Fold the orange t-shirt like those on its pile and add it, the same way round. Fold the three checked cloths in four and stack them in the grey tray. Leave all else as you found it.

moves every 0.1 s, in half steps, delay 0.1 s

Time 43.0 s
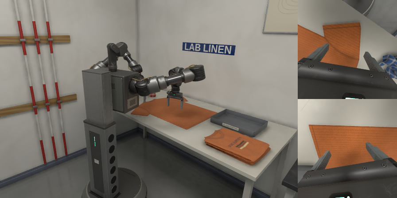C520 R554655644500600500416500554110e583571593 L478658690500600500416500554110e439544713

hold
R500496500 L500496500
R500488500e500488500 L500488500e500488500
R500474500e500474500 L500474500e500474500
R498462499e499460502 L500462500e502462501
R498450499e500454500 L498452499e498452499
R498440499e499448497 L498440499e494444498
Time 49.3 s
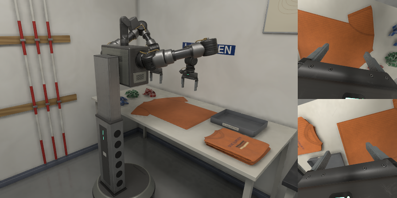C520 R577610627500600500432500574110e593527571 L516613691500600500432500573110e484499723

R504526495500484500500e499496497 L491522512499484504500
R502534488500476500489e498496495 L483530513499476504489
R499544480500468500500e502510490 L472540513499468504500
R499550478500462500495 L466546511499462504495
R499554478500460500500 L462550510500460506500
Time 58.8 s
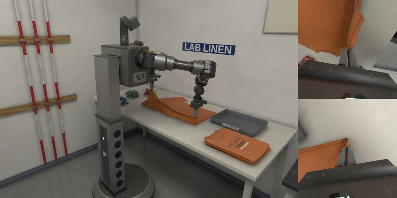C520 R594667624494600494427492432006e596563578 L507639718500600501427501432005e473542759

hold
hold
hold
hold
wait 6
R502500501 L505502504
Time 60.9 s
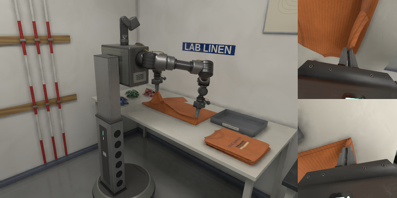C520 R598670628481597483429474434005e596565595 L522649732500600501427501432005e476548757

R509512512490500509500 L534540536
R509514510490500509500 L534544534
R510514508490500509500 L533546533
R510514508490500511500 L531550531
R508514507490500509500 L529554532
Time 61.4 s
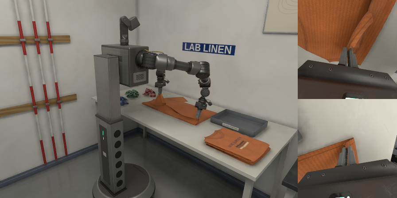C520 R600673630474593476432464436005e595569605 L530658739500600501427500432005e480554754

R508516507490500509500 L528558529
R506516507490500509500 L526558527
R507520505488500510500 L523560523500500500500
R505520504488500509500 L521558523497500501500
R503520503490500509500e443558579 L519554518497500503500
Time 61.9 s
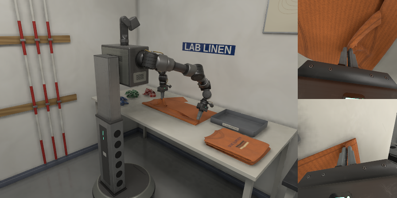C520 R602677631466588468435453440005e589576620 L536672746500600500427500432005e485565747

R504514506493500508500e447552564 L516546514
R502510505e467530539 L510532508499500502500
Re493502512 L504520506e510534474
R497500501 L504508501e503520486
hold
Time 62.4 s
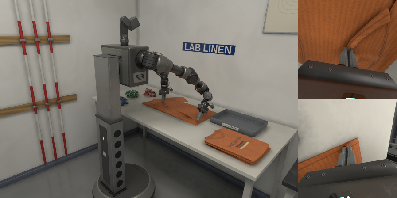C520 R602680632462585465437448442005e580584633 L539681748498600498427497432005e489577737

hold
L499500502
hold
hold
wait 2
R500500500503500499500 L500500500500500500497
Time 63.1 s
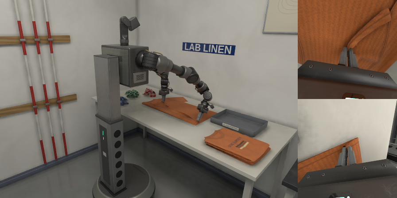C520 R602680633462585465437448442005e580584633 L539681748498600499427498432005e489577737

R500500500503500497508 L501500503501500498508
R503500499507500494500 L503500503503500497500
R505496504510500491518 L506500507507500494525
R510494508513500488500 L510500508510500491500
R514494514514500484514 L513500511510500489518
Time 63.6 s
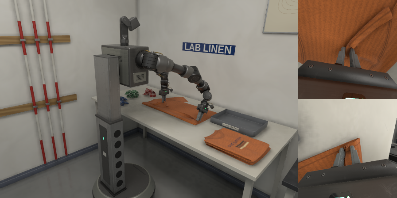C520 R603680633465588468436452440027e585580627 L539681749500600501427500432023e489577738

R515496516517500483500 L515498516511500487500
R518496520518500481504 L518498520512500485504
R523498523520500480500 L525496524515500482500
R528500529523500477504 L530496528518500479505
R531500533524500475500 L531494531521500478500
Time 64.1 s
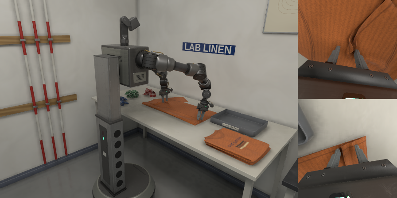C520 R608679637480596481430473434050e593572611 L544680754512599512428517433050e485576743

R533496533523500477500 L528494527521498478500
R529490530520500480500 L519488518515492482500
R526482527516500485500 L509480510507484486500
R523468525513500488500 L503464503500478489500
R521452523510500489497 L497450501495474490496
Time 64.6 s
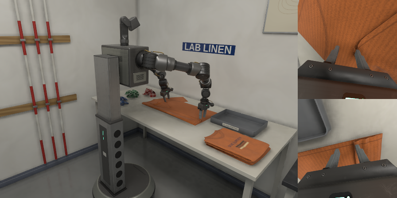C520 R615677644497600497427496432049e595569602 L549677758525594524436535432050e483574747

R518434521510500489500 L496432499493474489500
R517422519510500491496 L495424496495474492500
R513420517508500490500 L495420496496476492500
R512426515507500492500 L495428496496480494500
R507446509 L496446499496486494500
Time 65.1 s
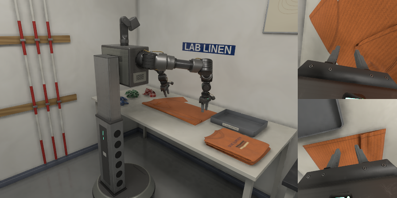C520 R618662649505600505427507432045e597561597 L549663758527593526453536420046e479566752

R506462507503500497500 L497466501497492497500
R502482505 L498484499498496499500
hold
hold
hold
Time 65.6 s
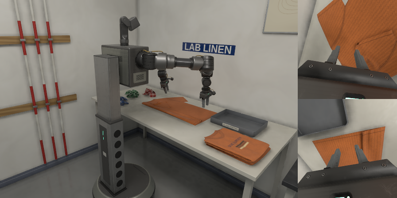C520 R620654650508599507427510432045e597556594 L548655758528593526460535416046e477561755

hold
B504500500
B516500500
B531500500
B544500501
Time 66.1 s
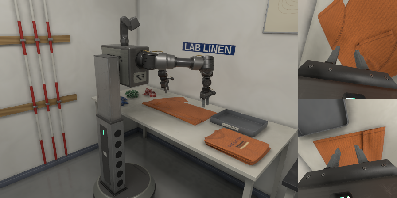C520 R621654651508599507427511432045e599556596 L549654758528592526459536416046e479561756

B551500502
B551500502
B543500501
L495494496 B529500500
hold
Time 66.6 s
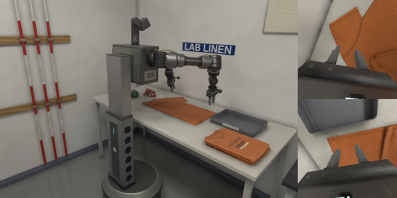C520 R640655669507600507427510432045e616556612 L568656776527593525459535416046e496561772

hold
hold
hold
hold
R506508507
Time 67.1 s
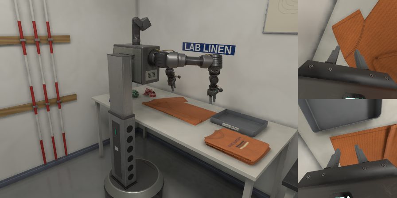C520 R640653669508599507427511432045e618556614 L568654776528592526460536416046e498561774

hold
hold
hold
hold
hold
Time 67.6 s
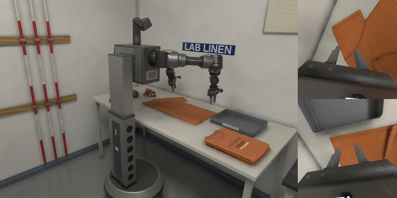C520 R641654669508599507427510432045e619556614 L569655777528593526459536416046e499561774

hold
R502506501 L502508501
R498518499e500518500 L498518499e500518500
R498536499e500536500 L496534499e500536500
R498552499e500554500 L498552499e500552500
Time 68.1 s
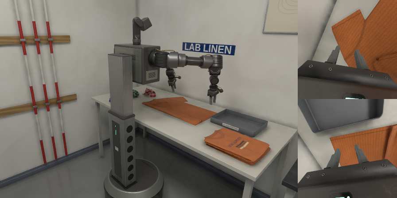C520 R641656670508599507427510432045e619557614 L569656777527593526459535416046e499562774

R502560501e499558502 L502560501e501558498
R502554501e499550502 L502554501e501552498
R500544500e499542502 L500544500e500544500
R498536499e500538500 L498538499e499538502
R498530499e501536496 L498530499e499536502
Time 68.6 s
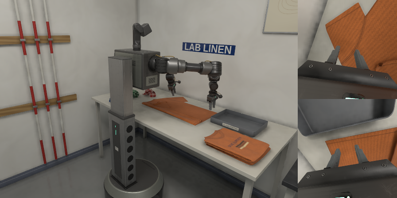C520 R641669670507599507427510432045e618571614 L569669777527593526459535416046e499576774

Re501522498 L500518500
hold
hold
hold
hold
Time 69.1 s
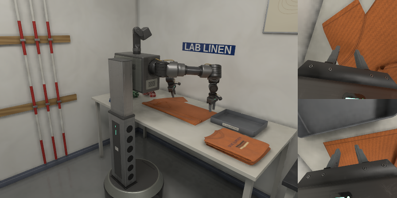C520 R641672670508599507427510432045e619574614 L570672777527593526459535416046e499578774

L500500500
L500500500499496497500
R503500503 L500498500498492495500
R504500506499500502500 L502496501496484492500
R507500509 L503494503495478490500
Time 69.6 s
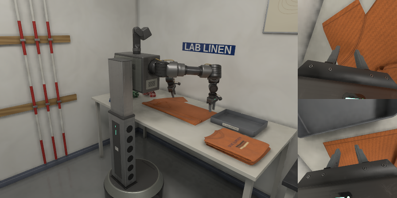C520 R641672670507599507427510432045e618574615 L569672777529592526463535414046e498579775

R511500510497500501500 L508494507493470485500
R515500512497500501500 L511494510492466482500
R517500513497500501500 L515496512492464482500
R516502514499500504500 L520494514492462482500
R516504514 L522496516492462482500
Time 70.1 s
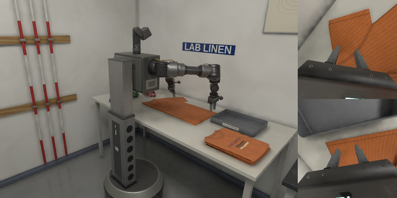C520 R644672672506600505427508432045e618574620 L572671779533590528490533406046e496581776

R519504513497500501500 L525496518492464480500
R518504515497502501500 L526498522492464480500
R518502515 L528496523492464480500
R518504515497500503500 L528498523492462480500
R519506513 L530500524492462480500
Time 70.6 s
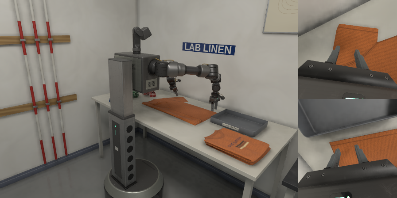C520 R648673676504600504427506432045e617576626 L577670783537587532520526406046e497585775

R518510515497500503500 L535502528492464480500
R520512516 L540508532490466479500
R524518517497500503500 L550520538489466479500
R525522518 L557534542489466479500
R522528516497500503500 L553542541489466479500
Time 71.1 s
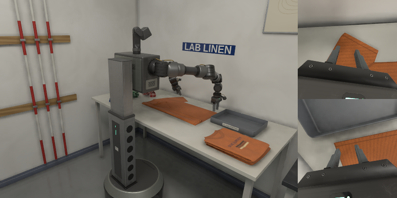C520 R653676679501600501427502432045e612581641 L588672791541584537553511416046e503592767

R517530513 L543542533490468479500
R508528507 L526536522495480485500
R501524503 L514530514
R498522499 L508522507
R500520500 L505516504e523514460
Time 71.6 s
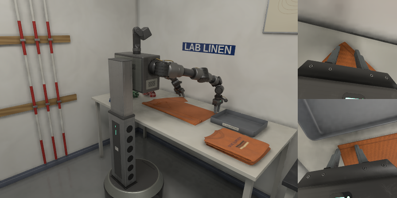C520 R656682681500600500427500432045e607589650 L595681797543581539568500426046e511600752

R503516499 L502512501e516512474
R500510500 L501508503e508508484
R500506500498500499497 L500504500500498500497e504506489
R500506500500500500496 L500504500500500500508e502504494
R502506501500500500500
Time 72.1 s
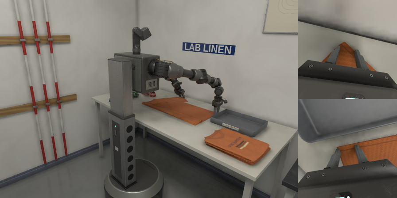C520 R656684681500600500427500432042e605591652 L596683797543581540568500427043e513602748

R502506501500500500503
hold
hold
hold
hold
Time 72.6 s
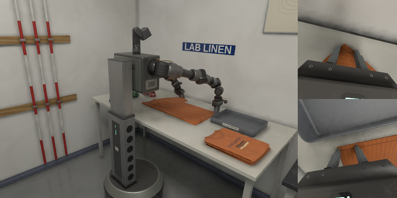C520 R656684681500600500427500432044e605591653 L596683797544581540568500426044e513602748

hold
R498506499500500500494 L500504500500500500494
R497506497500500500490 L500504500500500500490
R496506494502500501490 L500504500499500502490
R495506496502500501490 L500504500499500502492
R494506493
R494504493500500500495 L498504499500500500494
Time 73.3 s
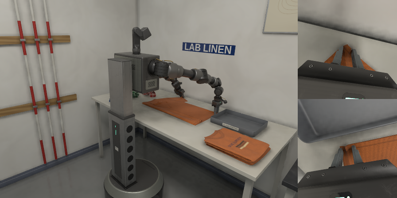C520 R655684681500600500427500432025e607590650 L596683797544581540568500426026e514602746

R494504493
R494506493500500500494 L497504501500500500494
R493506495
R494506493500500500493 L500504500499500502493
R494506493500500500493 L500504500499500502493
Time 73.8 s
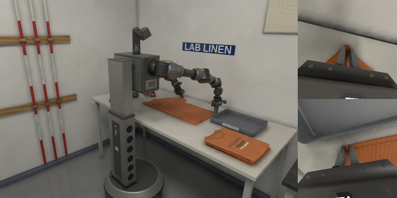C520 R654684679500600500426500432015e609588645 L596683797544580540568499426014e512602749

R492506493 L500504500499500502495
hold
hold
hold
R499502497 L505492498501500498500e492488523
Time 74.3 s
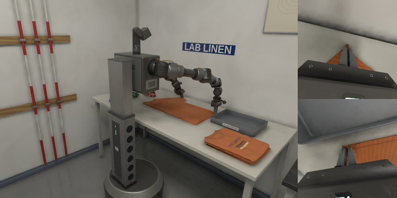C520 R653684678500600500426501432007e611587642 L596683797544581540568500426004e514602747

R499498497 L499486497500500500500e487474540
R499492497 L489476494e478456565
R497484497 L482466491
R496476494 L478448485
R494472493 L477438481499500502500
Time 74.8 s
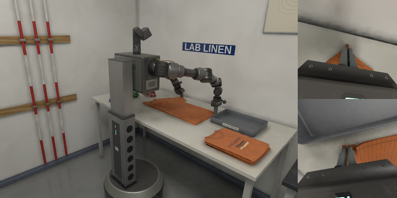C520 R652683678500600500426500432006e612584639 L595678796544581540568500427004e508593760

R494474493 L475438476
R494478493 L474440471499500504500
R492484493 L469444469497500503500
R490484492 L467444467497500503500
R490484492 L464446465497500503500
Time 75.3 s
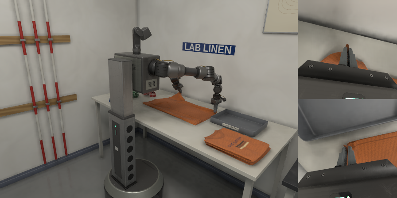C520 R651678676500600500426500432006e614581635 L589666791542581540568500427004e503583769

R490484492 L463448461497500503500
R491486490 L461450460497500503500
R489486490 L461452460497500503500
R487486489 L459454461
R488486487503500499500 L459456460497500503500
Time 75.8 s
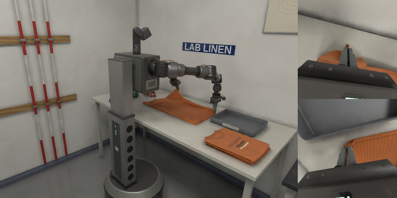C520 R649674675500600500426500432006e616578630 L580654782541583538568500427004e497574776

R488486487503500497500 L458456457e492456510
R486486486503500497500 L459454455497500503500e496450505
R484488486503500497500 L457454454499500504500e495454502
R483488483503500497500 L454458456498500506500e496448499
R483488483504500495500 L454462456e500438494
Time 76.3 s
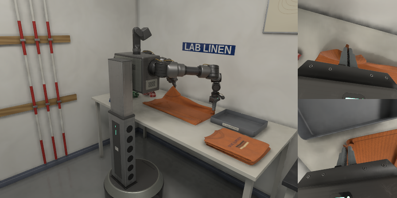C520 R645671672502600502427503432006e618575622 L570644772539584536568500427004e494565779

R484488486504500495500 L454466456497500503500e502424488
R484492486503500497500 L453474453497500503500e504428484
R484494486505500498500 L453482453497500503500e504438482
R486498486507500494500 L453492453e510450478
R488500487507500492500 L454502456e511468481
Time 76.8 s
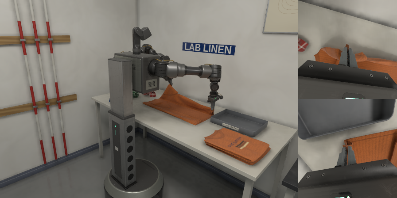C520 R642669668506600505427508432006e619574613 L558637762538586535568500427004e494550776

R489506490510500491500 L453514455499500502500e514488484
R489506490510500489500 L453522453e520490482
R489510490510500489500 L451530454e530488471
R489510490510500489500 L451536454e535496468
R489514490510500489500 L453540455e536514471
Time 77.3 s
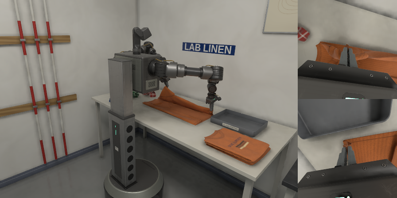C520 R639670665514598512428519433006e618575603 L547640751537586534568500427004e498545771

R491514490512500490500 L454542456e538528471
R490512492512498490500 L458542459e541522464
R492512493510500489500 L459542461e550512446
R490510492510500489495 L460546464502500501500e551518442
R492510493510500491500e496506475 L462546465503500499500e554532439
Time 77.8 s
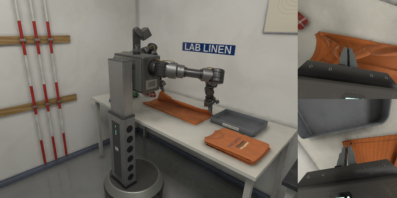C520 R637673663522595521430531435006e617578594 L536650742537586534568500427004e508549762

R493512491510500491500 L463552467503500499500
R493512495510500491500 L465552468503500497500
R492514493510500489500 L466558471503500497500
R491512495510500489500 L468558471503500497500
R494514493510500489500 L473560475503500497500
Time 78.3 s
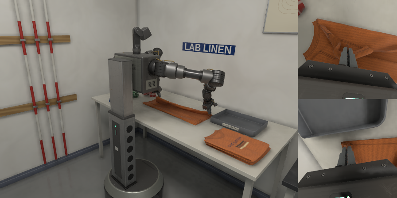C520 R635676662530591528433541438004e616580588 L528662734539585536568500427004e519560748

R493516495510500491500 L476560478503500497500
R495516496510500491500 L481554482504500495500
R495514496507500492500 L486548486504500495500
R499512497507500494500 L491536490
R499508497504500495500 L497524497
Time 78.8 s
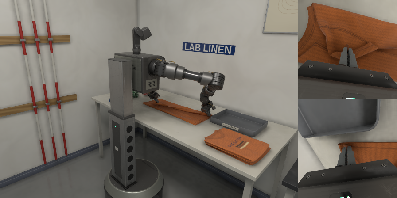C520 R633680660537586535437551442004e614585583 L522676729542582538568500427004e525580733

L498512499
hold
hold
hold
hold
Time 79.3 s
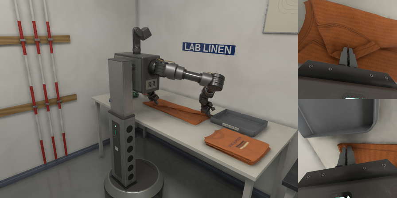C520 R633680660539585536438553442004e613585582 L522678729542582538568500427004e525581733

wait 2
L501494503
L504486508
L513474516
L521462523
L530452528499500502500e481432557
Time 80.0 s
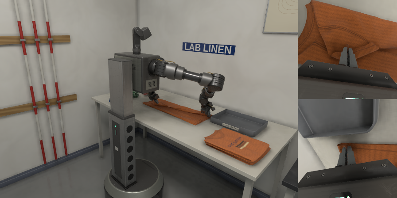C520 R633680660539585536438553442004e613585582 L523676730542582539568500427004e525578735

L534446534e471420568
L539444538
L541444539497502501500
L541450540
L542448541497500501500
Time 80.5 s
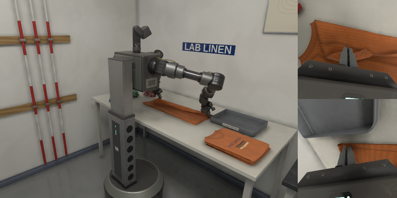C520 R633681660539585536438553442004e613584583 L531664737541583538568501427004e519562750

L544448544
R500500500 L546448542
L547446545
L547448545
L549452548
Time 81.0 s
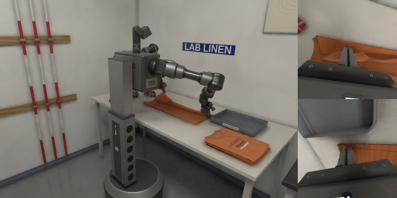C520 R633680660539585536438553442004e613584583 L543651748540584537568500427004e506547765

L550458550
L552468551
L552478551
L558492555501500498500e483504511
L562500559503500497500
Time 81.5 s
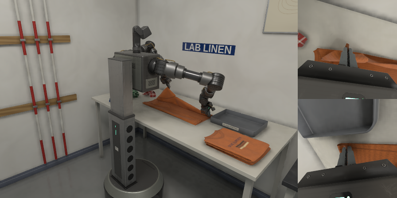C520 R633680660539585536438553442004e613584582 L556643760540584537568500427004e499544771

L550508548504500495500
L531508531504500495500
L494518498504500495500
L467522469
L445526446503502497500
